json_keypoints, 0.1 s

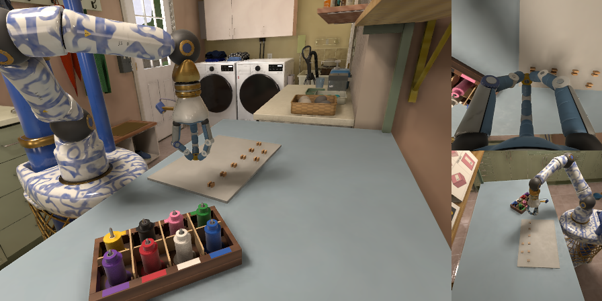R 458 108 109, 0 0 -100, 35 94 1, 13, tips 0 -13 145, 11 7 146, -14 8 147. Base. Camera 876 -316 365, -55 74 -39, 81 58 -5
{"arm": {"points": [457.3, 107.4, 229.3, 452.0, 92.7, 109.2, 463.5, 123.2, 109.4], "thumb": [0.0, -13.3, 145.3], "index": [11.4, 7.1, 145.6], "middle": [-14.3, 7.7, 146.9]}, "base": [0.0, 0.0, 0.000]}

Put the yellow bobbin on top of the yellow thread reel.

{"arm": {"points": [465.4, 54.4, 233.2, 460.9, 44.7, 113.2, 470.5, 62.4, 113.1], "thumb": [0.0, -3.1, 140.0], "index": [-2.7, 0.2, 137.6], "middle": [3.6, -2.4, 135.9]}, "base": [-0.1, -0.1, 0.000]}
